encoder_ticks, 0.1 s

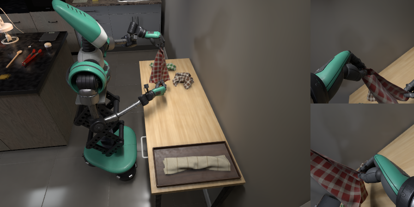R joints -3 12 -18 116 60 -24 43, 469 10 1024, 22 98 0, 98 -22 0, 0, tips 15 40 125, 21 50 125, 2 46 125, -13 47 122, -27 49 109. L joints 71 37 -41 132 34 -96 52, 472 76 1255, 49 -9 -87, -85 16 -50, 0, tips 17 -38 124, 21 -52 126, 5 -49 126, -13 -47 122, -28 -49 109. Torso joints 316. Base. Camera 301 -1056 1863, 8 71 -70, 99 -11 0
2012,2190,1842,3367,2732,1780,2532,0,15,40,125,21,50,125,2,46,125,-13,47,122,-27,49,109,2861,2470,1580,3545,2440,951,2636,0,17,-38,124,21,-52,126,5,-49,126,-13,-47,122,-28,-49,109,316,0,0,2048

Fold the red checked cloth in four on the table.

2010,2191,1864,3389,2696,1741,2559,0,18,68,112,19,33,119,5,39,121,-13,47,122,-27,49,109,2843,2486,1606,3544,2479,989,2606,0,18,-65,113,19,-35,119,5,-39,121,-13,-48,122,-28,-49,109,316,0,0,2048
